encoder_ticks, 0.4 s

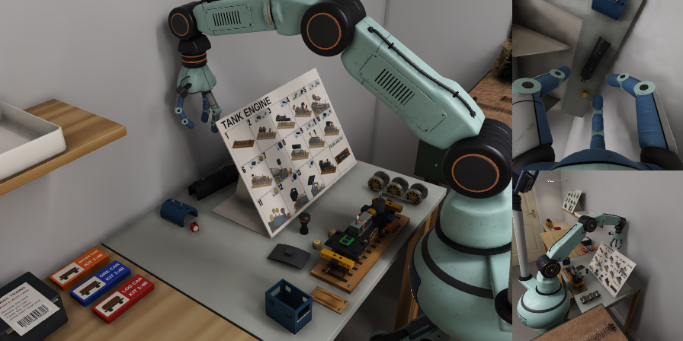R joints 15 39 53 3 80 15, 595 -159 206, -1 0 -100, 86 -50 -1, 52, tips 0 -52 147, 21 12 147, -21 13 147. Torso joints 243. Base. Camera 149 885 744, 24 -82 -52, -96 -26 -3
2220,2495,2649,2077,2953,2215,52,0,-52,147,21,12,147,-21,13,147,243,0,0,2048

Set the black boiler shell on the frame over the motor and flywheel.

2236,2560,2720,2081,2815,2192,52,0,-53,147,21,12,147,-21,13,147,243,0,0,2048
